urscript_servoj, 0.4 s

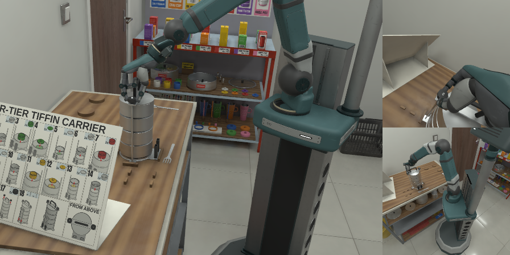R joints 40 11 113 15 27, 500 -335 1147, 26 14 -96, 48 -88 1, 10, tips 14 29 124, 15 64 125, 6 44 64. Torso joints 701. Base. Camera 1325 459 1620, -74 -51 -45, -59 80 6
servoj([0.7030, 0.1990, 1.9695, 0.2645, 0.4716])
rq_move(228)
set_thumb([0.014, 0.029, 0.124])
set_index([0.015, 0.064, 0.125])
set_middle([0.006, 0.044, 0.064])
set_torso([0.701])
set_base([0.000, 0.000, 0.0000])

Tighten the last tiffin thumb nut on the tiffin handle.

servoj([0.7097, 0.1890, 1.9961, 0.2321, 0.5548])
rq_move(208)
set_thumb([0.013, 0.022, 0.124])
set_index([0.015, 0.069, 0.126])
set_middle([0.006, 0.044, 0.066])
set_base([0.000, 0.000, 0.0001])
